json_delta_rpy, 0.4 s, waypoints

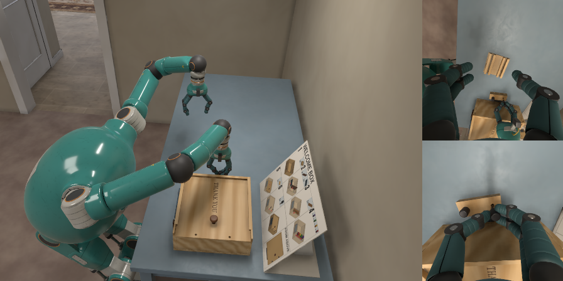R 488 171 65, 1 0 -100, 100 6 1, 5, tips 0 -11 143, 12 12 145, -12 12 145. L 351 404 209, -1 0 -100, 97 26 -1, 69, tips 0 44 146, 12 -42 147, -12 -42 147. Base. Camera 555 -870 1090, -8 77 -63, 99 13 4

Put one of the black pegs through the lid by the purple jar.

{"right": {"position": {"x": -0.1, "y": -7.7, "z": 101.7}, "rotation": {"roll": -0.1, "pitch": 0.0, "yaw": 0.0}, "grip": 0.00, "thumb": {"thumb_x": 0.0, "thumb_y": 17.5, "thumb_z": -9.1}, "index": {"index_x": 0.0, "index_y": -14.8, "index_z": -6.2}, "middle": {"middle_x": 0.0, "middle_y": -13.4, "middle_z": -5.4}}, "left": {"thumb": {"thumb_x": 0.0, "thumb_y": 0.3, "thumb_z": 0.0}, "index": {"index_x": 0.0, "index_y": -0.1, "index_z": 0.0}, "middle": {"middle_x": 0.0, "middle_y": -0.1, "middle_z": 0.0}}}
